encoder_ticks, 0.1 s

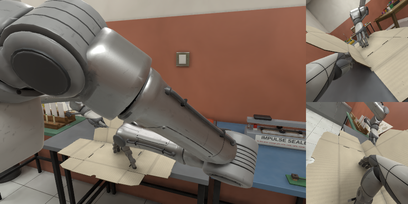R joints 32 44 -67 120 28 -53 27, 493 -66 809, 2 0 -100, 57 82 1, 104, tips 7 -23 126, 25 126 126, 6 127 126, -11 127 123. L joints 46 39 -47 69 110 -66 -78, 655 172 808, -1 -25 -97, 6 97 -25, 39, tips 30 -104 101, 27 -153 107, 4 -166 110, -19 -156 105. Torso joints 775. Base. Camera -113 -439 1265, 90 35 -28, 36 -93 -2
2411,2550,1281,3418,2371,1443,2351,104,7,-23,126,25,126,126,6,127,126,-11,127,123,2572,2496,1512,2833,3300,1301,1160,39,30,-104,101,27,-153,107,4,-166,110,-19,-156,105,775,0,0,2048

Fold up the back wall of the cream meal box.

2415,2546,1274,3407,2383,1439,2347,104,7,-24,126,25,126,126,7,123,129,-11,127,123,2580,2543,1471,2952,3250,1311,1250,42,30,-104,101,32,-158,101,5,-165,111,-19,-156,105,774,0,0,2048
